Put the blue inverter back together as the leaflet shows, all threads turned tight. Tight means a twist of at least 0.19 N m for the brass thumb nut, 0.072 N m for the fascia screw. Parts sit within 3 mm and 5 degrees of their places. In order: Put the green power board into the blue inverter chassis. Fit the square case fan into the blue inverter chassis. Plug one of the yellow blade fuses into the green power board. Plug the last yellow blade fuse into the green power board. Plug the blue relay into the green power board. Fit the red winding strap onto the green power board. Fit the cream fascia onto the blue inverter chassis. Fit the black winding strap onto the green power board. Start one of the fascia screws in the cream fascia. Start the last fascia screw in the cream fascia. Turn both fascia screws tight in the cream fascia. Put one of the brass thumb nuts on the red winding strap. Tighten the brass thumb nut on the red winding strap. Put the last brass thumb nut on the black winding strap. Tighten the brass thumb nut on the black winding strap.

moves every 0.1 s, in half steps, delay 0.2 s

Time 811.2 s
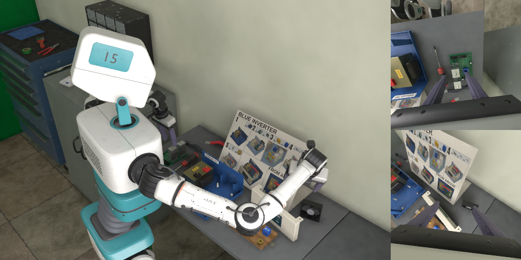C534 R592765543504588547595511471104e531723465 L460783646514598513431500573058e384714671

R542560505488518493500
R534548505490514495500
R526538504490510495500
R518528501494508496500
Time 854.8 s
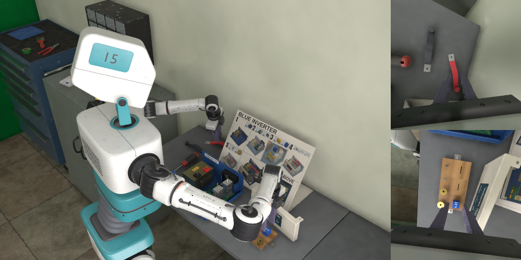C534 R559798524500600500574500568042e528717456 L518799673512595529537469588029e435740652

R500534500
R500530500
R500522500
R500516500
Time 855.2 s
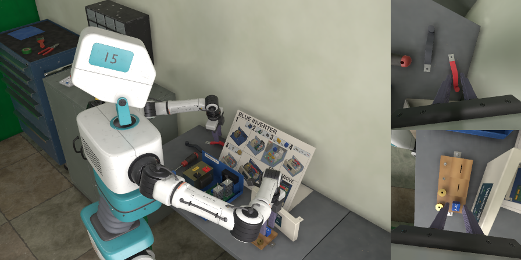C534 R559804524500600500574500567042e528718457 L518799673512595529537469588029e435740652

R500508500
hold
hold
R500500500500500500460
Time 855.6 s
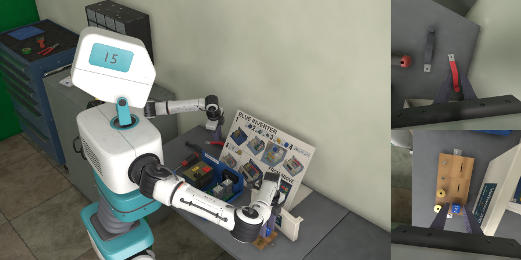C534 R559807524500600500574500567042e528720458 L518799673512595529537469588029e435740652

R500500500500500500460
R500500500500500500460
hold
R500500500500500500475
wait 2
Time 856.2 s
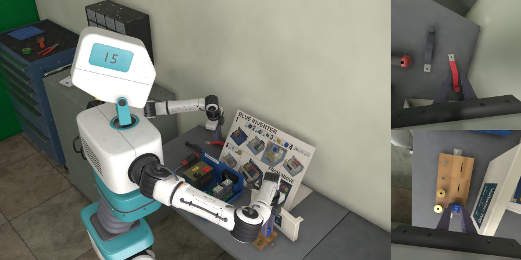C534 R559807524500600500574500567024e528720458 L518799673512595529537469588029e435740652

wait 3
R500482500 L504520504500502500500
R498464502 L508538507
R491450511 L508542507500502500500
R482444523 L506534506
R467452544 L504526506
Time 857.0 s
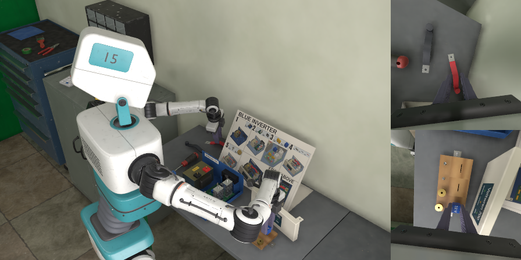C534 R559803524500600500574499567024e528719457 L519803674512595529537469587029e436741651

R449464562 L502518506500500500471
R440472574 L502510504
R438472578e524496556
R438472580e523494562
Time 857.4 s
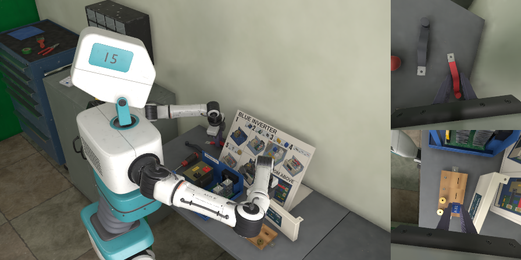C534 R551792533500600500574500567024e531717461 L520809675512595529538469587029e437743649

R436474579e521498568
R436474581e519500574
R438474582e516494583
R438472580
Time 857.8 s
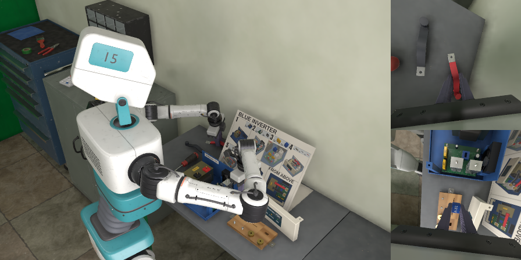C534 R537786550500600500574500567024e535716475 L520810675512595529538469587020e437743649

R438474578
R438480578502498500500
R440490574
R453512561
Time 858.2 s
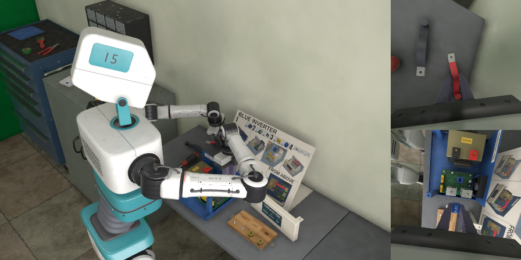C534 R523780568500600500574500567024e538715495 L520810675512595529538469587020e437743649

R465538544
R478556526
R491560513
R498554504
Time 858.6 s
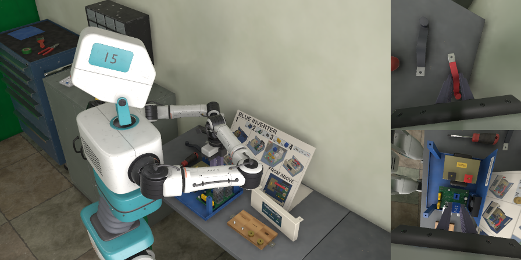C534 R512783581500600500574500568024e536717510 L520810675512595529538469587020e437743649

R500544500
R500532500
R500520500
R500510500
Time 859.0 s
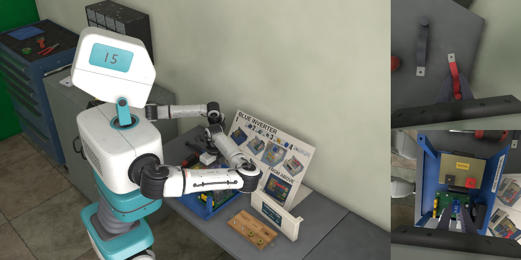C534 R511796583500600500574500568024e534724512 L520810675512595529538469587020e437743649

hold
hold
hold
R500504500
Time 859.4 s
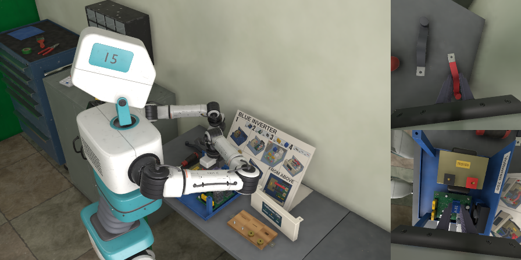C534 R511798583500600500573500568024e534724512 L520810675512595529538469587020e437743649

R502510498
R500512498
R500510500
R500508500
R500508500
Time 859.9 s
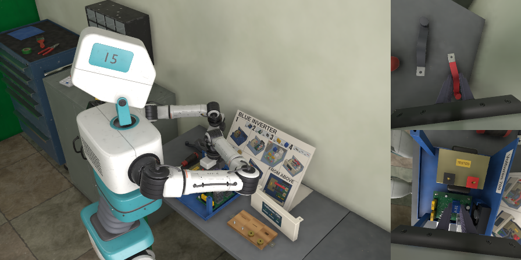C534 R511800583500600500573499568024e534725512 L520810675512595529538469587020e437743649

R500512500
R500514500
R500518500
R500520500
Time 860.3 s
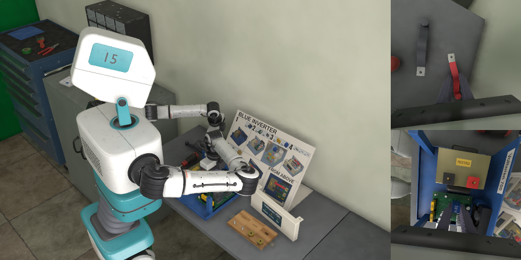C534 R511801583500600500574499568024e534726512 L520809675512595529538469587020e437743649

hold
hold
hold
hold
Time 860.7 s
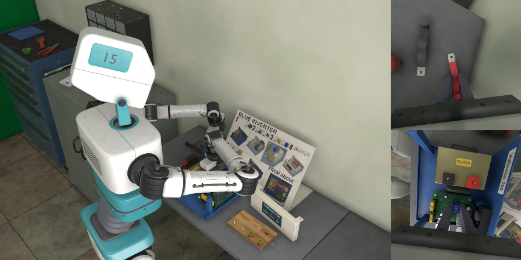C534 R511801583500600500574499568024e533726512 L520810675512595529538469587020e437743649

R500522500
R500530500
R500536500
R500540500
hold
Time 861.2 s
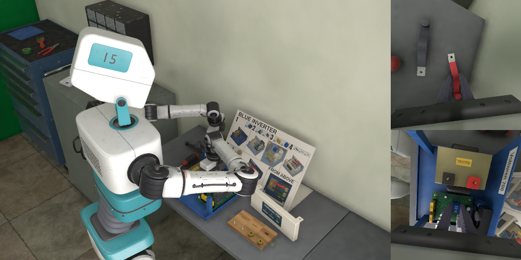C534 R511802583501600500574499568024e533726512 L520809675512595529538469587020e437743649

hold
R500526500
R500516500
R500506500
R500496500
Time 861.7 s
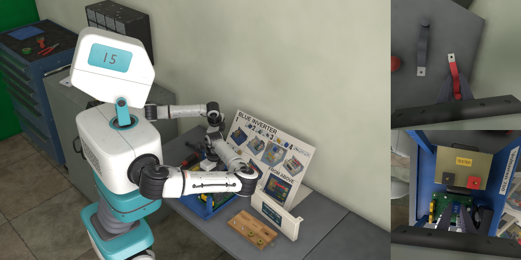C534 R511803583500600500574500568024e533727512 L520809675512595529538469587020e437743649

hold
R500494500
R500496500498500500500
hold
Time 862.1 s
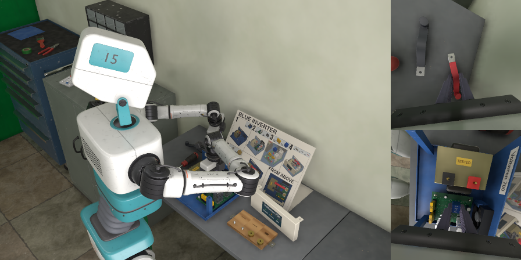C534 R511802583500600500573500568024e533727512 L520810675512595529538469587020e437743649

hold
R500496500500500500510 L500482498
R500496500500500500508 L500462498
L500438500
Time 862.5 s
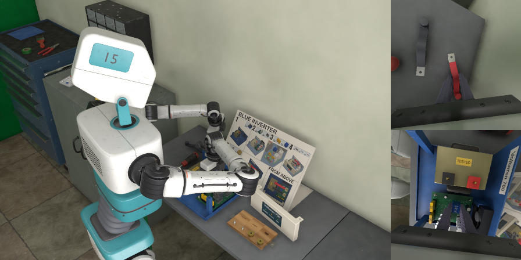C534 R511802583500600500574500568024e533727512 L520810675512595529538469587020e437743649

L498422502
L500408502
R500498500 L500406498500504502500
R500478500 L500426496499518508500
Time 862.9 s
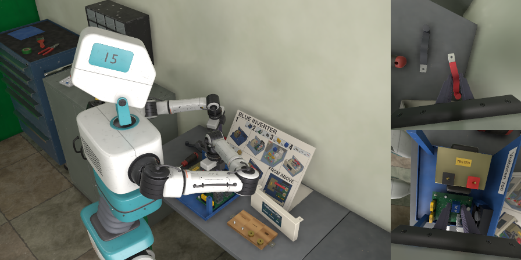C534 R511802583500600500574500568032e533726512 L520797675512595529538469587020e437738652

R500454500500500498500 L496450494497532514500
R504432498504500494500 L493460483497546518500
R510418497511502491500 L488460471499558520500
R527422488513504487500 L481470456498564522500
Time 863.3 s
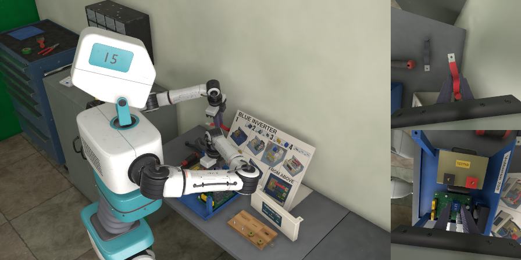C534 R511797583500600500574500568032e534724512 L520780674511596526551472581020e439731654

R546438477515504485520 L476486446496566522500
R569462465517504483500 L476498440492566521500
R584482452517504481500 L477502438493568520500
R590496445511506485500 L477502436493568518500e495480510
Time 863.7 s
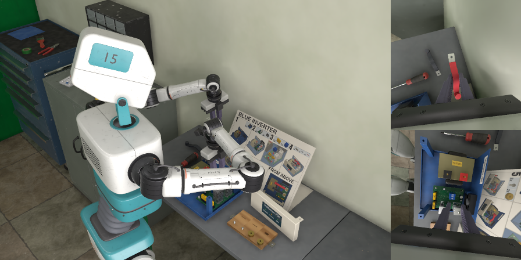C534 R517780580510599510574486566032e537716504 L516774665507598520586484548020e439726655

R592504443501508488500 L477504438491568517500e495470512
R591510439488510497500 L478502440489568517500e500474506
R587510436478510504500 L480504438489568515500e504478502
R581508438473508508500 L485504435487568513500e506484498
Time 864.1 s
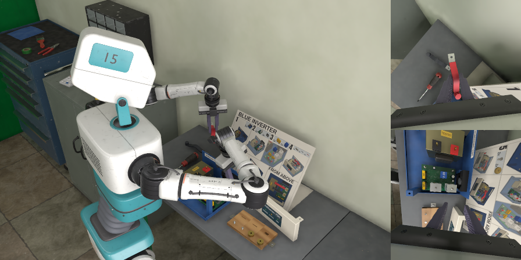C534 R536778569522596518575472560052e537714484 L511774651501599513600499498020e438723657

R575506441475506510500 L487502435487568511500e512480495
R564504449479504508500 L491502435485568509500e517484491
R556504454481504507500 L493502435485568509500
R545504465484504505500 L497502436483568507500
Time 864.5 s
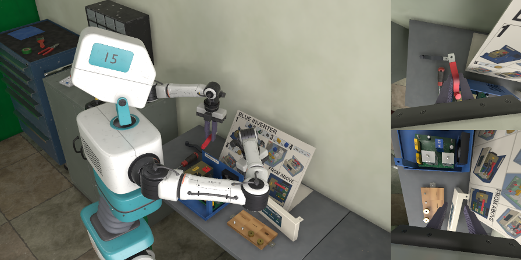C534 R555780556517599499579487559052e537712481 L508775637496600505585506447020e440718657

R536502473488502503500 L501502436483568507500
R526502480492502503500 L505502436484568505500
R517502487494502502500 L507502434482568503500
R508500495 L509502436480568503500
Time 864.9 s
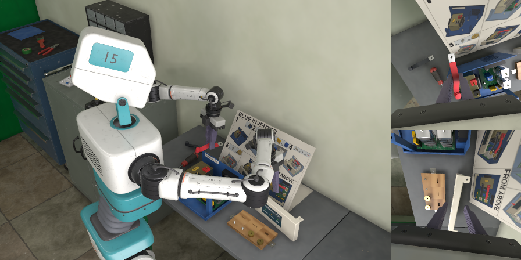C534 R565781547512598487581498558052e537711484 L507776623490599497546502411020e445718653

L511502437480568501500
L511502435480568499500
L513502437478568496500
L513502439478566496500
